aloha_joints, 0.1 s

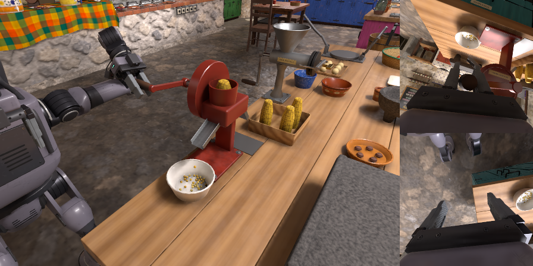R joints 143 1 -101 73 -37 98 -110, 339 23 1130, 0 0 -100, 0 100 0, 94. L joints 144 99 -83 129 102 -97 38, 313 400 1118, 75 -10 -65, 0 99 -16, 32. Torso joints 269. Camera 885 -44 1445, -51 65 -57, 79 62 -1
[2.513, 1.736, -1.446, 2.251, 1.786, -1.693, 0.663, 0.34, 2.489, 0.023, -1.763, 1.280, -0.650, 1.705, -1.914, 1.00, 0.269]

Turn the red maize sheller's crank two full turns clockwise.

[2.517, 1.918, -1.597, 2.368, 1.704, -1.603, 0.597, 0.00, 2.487, 0.011, -1.763, 1.260, -0.650, 1.713, -1.919, 1.00, 0.268]
